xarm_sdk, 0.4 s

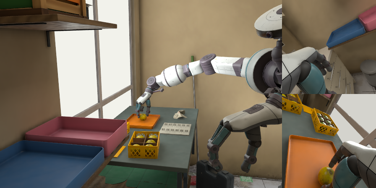R 687 -779 47, 2 2 -100, 83 56 3, 36, tips 21 19 153, 22 97 155, 9 54 93. L 536 488 273, 21 3 -98, -97 -13 -21, 59, tips 21 -18 154, 34 -97 155, 9 -98 155. Base. Camera 788 1089 574, -5 -98 -19, -100 5 -2
right.set_servo_cartesian([686.5, -779.3, 47.5, 178.2, -0.3, 124.1])
right.set_gripper_position(256)
right.move_thumb(21.4, 19.2, 153.2)
right.move_index(21.6, 96.5, 154.5)
right.move_middle(8.9, 54.3, 92.6)
left.set_servo_cartesian([536.2, 488.4, 272.8, -168.0, 0.3, -82.4])
left.set_gripper_position(424)
left.move_thumb(20.8, -17.9, 153.5)
left.move_index(33.9, -97.4, 154.5)
left.move_middle(9.1, -98.1, 154.6)
base.move(0.0, 0.0, 0.0)

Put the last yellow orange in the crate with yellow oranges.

right.set_servo_cartesian([686.4, -779.1, 41.9, 178.1, -0.1, 124.1])
right.set_gripper_position(255)
right.move_thumb(21.5, 20.1, 153.2)
right.move_index(21.6, 96.8, 154.6)
right.move_middle(8.9, 54.5, 92.2)
left.set_servo_cartesian([536.1, 488.7, 272.8, -168.0, 0.3, -82.4])
left.set_gripper_position(427)
left.move_thumb(20.8, -18.0, 153.6)
left.move_index(33.9, -98.4, 154.5)
